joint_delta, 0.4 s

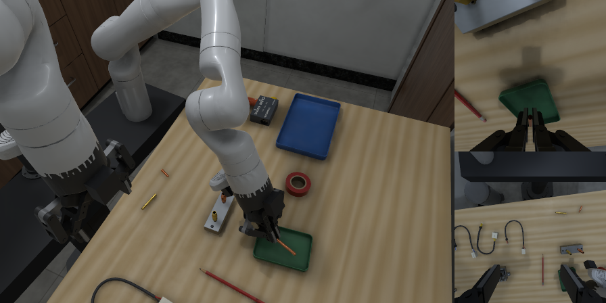R joints 16 21 -22 75 8 86 143, 449 -99 267, 0 0 -100, 0 100 0, 85. L joints 169 -55 119 91 78 53 113, 657 93 52, 43 -8 -90, 18 98 0, 6. Camera 740 -211 703, -33 53 -78, 87 50 -2

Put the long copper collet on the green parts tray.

L507493524510515477482494
